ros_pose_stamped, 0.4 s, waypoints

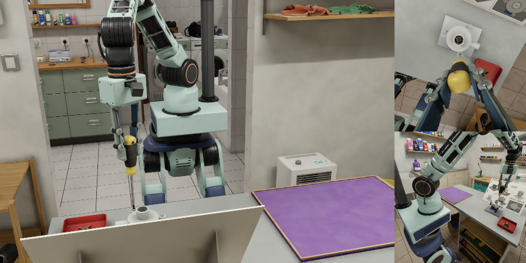R 544 -227 275, 0 0 -100, 57 -82 0, 31. Base. Camera 1452 -251 636, -92 20 -34, 22 97 -2
pose: {position: {x: 0.5437, y: -0.2268, z: 0.2748}, orientation: {x: 0.954, y: 0.301, z: 0.000, w: 0.000}}
gripper: {position: 0.0306}
base: {forward: 0.0000, left: 0.0000, turn_left: 0.000}

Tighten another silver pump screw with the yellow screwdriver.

pose: {position: {x: 0.5443, y: -0.2253, z: 0.2708}, orientation: {x: 0.992, y: -0.127, z: 0.000, w: 0.001}}
gripper: {position: 0.0000}
base: {forward: -0.0001, left: 0.0000, turn_left: 0.000}
